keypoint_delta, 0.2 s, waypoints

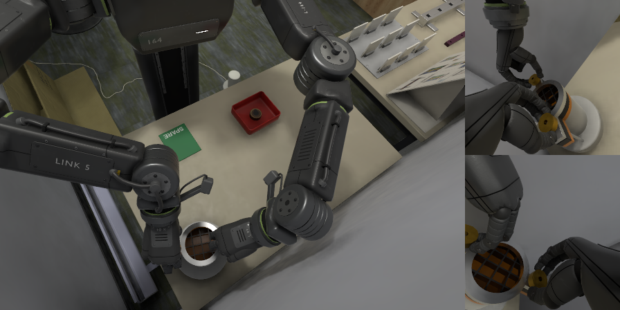R -60 554 45, 0 100 0, 5 0 -100, 22, tips 13 21 104, 20 56 105, 5 57 105, -8 34 48, -18 34 43. L 49 554 67, -1 100 0, 95 1 31, 21, tips 13 -22 104, 21 -57 105, 5 -55 105, -8 -35 48, -18 -35 43. Base. Camera 722, 9 90 42, 99 -10 0

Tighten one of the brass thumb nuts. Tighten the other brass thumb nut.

R499500500488500503512500499t500498500i500503500m500503500r500500500l500500500 L501500501500500510501500486t500501500i500499500m500499500r500500500l501501501 B500500500
